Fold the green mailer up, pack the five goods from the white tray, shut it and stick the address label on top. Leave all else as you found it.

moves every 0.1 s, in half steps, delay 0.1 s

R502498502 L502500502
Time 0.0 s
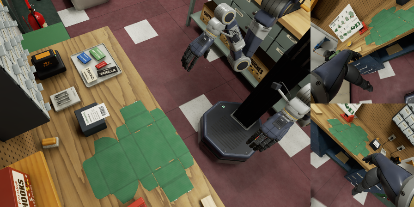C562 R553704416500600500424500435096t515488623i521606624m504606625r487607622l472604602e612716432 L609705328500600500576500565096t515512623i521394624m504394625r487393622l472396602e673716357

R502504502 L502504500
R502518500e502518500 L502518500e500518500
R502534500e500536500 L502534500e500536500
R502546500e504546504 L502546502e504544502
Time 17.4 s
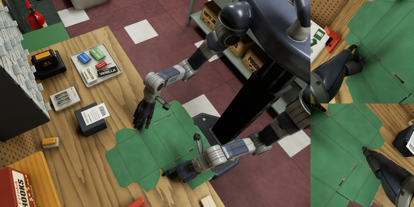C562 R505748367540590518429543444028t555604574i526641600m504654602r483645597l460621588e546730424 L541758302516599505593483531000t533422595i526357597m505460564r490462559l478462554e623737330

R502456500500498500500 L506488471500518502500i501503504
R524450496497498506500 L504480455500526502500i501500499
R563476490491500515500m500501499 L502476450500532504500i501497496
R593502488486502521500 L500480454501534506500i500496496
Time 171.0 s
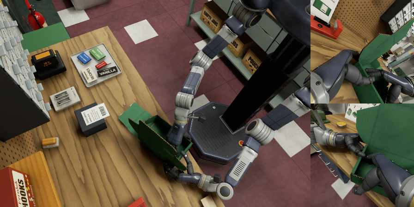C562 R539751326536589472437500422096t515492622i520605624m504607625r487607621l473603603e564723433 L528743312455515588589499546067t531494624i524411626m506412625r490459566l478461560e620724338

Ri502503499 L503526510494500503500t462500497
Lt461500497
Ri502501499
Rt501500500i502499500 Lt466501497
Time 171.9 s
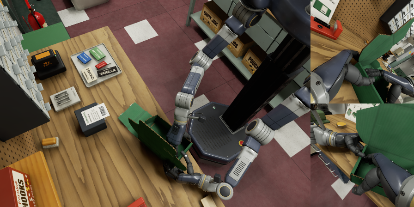C562 R539751326535589472437500422096t516492622i521605624m504607625r487607621l473603603e564723433 L528742311455515588589499546068t530495624i524411626m506412625r490459566l478461560e620724338

Rt499500500i502492502 Lt466502497
Ri502492502 Lt466503497
Ri502493502
Ri502494501
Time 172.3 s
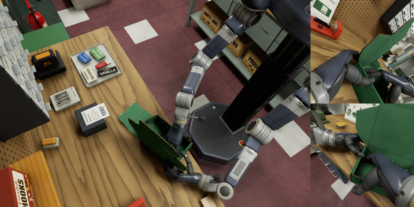C562 R539751326535589471437500423095t516492622i521598626m504607625r487607621l473603603e564723433 L528742311454516588589499546069t530495624i524411626m506412625r490459566l478461560e620724338

Ri502494501 Lt468504498
Lt467504498
hold
Lt467503498
hold
Lt466503497
Rt499501500
hold
hold
Ri502496501
hold
Lt467504497
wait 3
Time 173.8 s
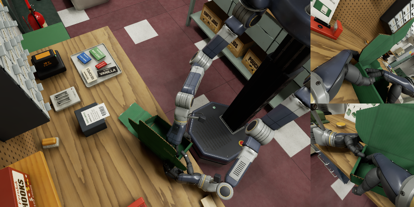C562 R539751326535589471437500423094t516492622i521596627m504607625r487607621l473603603e564723433 L528742311454516588589499546069t531495623i524411626m506412625r490459566l478461560e620724338

hold
Lt467503497
hold
Ri502497501 Lt467502497
hold
Lt467502497
Lt467501497
Ri502498500 Lt468501497
Ri502499500
hold
Ri502500500 Lt468501497
hold
Lt463502496
Ri502500500
hold
Lt468503498
Lt464502497
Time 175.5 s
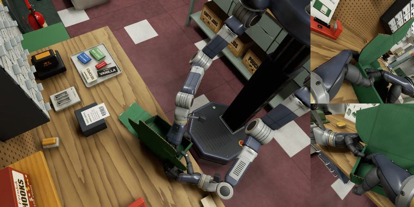C562 R539751326535589471437500422094t516492622i521596626m504607625r487607621l473603603e564723433 L527742311454516588589499546069t530495622i524411626m506412625r490459566l478461560e620724338

hold
Lt463502496
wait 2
Lt463502496
hold
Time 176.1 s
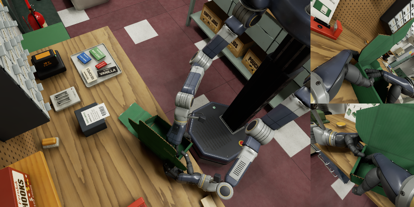C562 R539751327535589471437500422094t516492622i521596626m504607625r487607621l473603603e564723433 L527742311454516588589499546069t528495622i524411626m506412625r490459566l478461560e620724338

Ri502499500 Lt464502495
Lt464503495
hold
Ri502499501 Lt463503494
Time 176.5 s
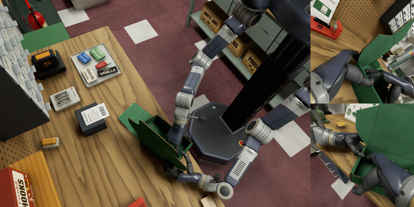C562 R539751326535589472437500422094t516492622i521596626m504607625r487607621l473603603e564723433 L527742311454516588589498546070t528496623i524411626m506412625r490459566l478461560e620724338

Ri502498501 Lt466503495
Lt467503495
Lt468504495
Lt468505496
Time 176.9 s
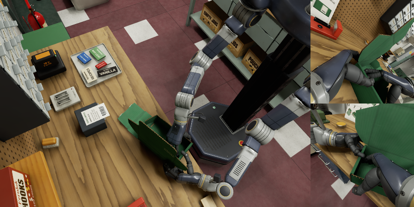C562 R539751326535589472437500422094t515492622i521596627m504607625r487607621l473603603e564723433 L527742311454516588589498546070t528497623i524411626m506412625r490459566l478461560e620724338

Ri501500500 Lt469504496
Lt470505496
Ri501501500 Lt470505496
Lt471506497
Lt472505497
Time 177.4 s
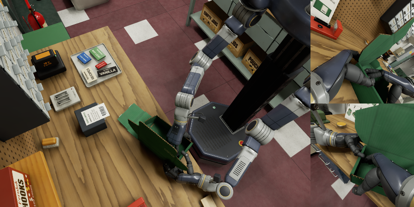C562 R539751326535589472437500422094t515492622i521596627m504607625r487607621l473603603e564723433 L527743311454516588589499546071t530498623i524411626m506412625r490459566l478461560e620724338

Ri501502499 Lt473506497
Lt473506497
Ri500501500 Lt474506497r500501500
Lt475506497
Rt501500501i500499501 Lt476506498
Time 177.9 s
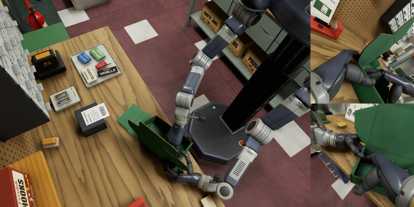C562 R539751326536589472437500422094t515492622i521597626m504607625r487607621l473603603e564723433 L528743311454516588589499546072t532499623i524411626m506412625r490459566l478461560e620724338

Ri500501500 Lt477506498
Ri500503499 Lt478505498
Rt501502500i500504498 Lt478506498
Ri500504498 Lt478505498
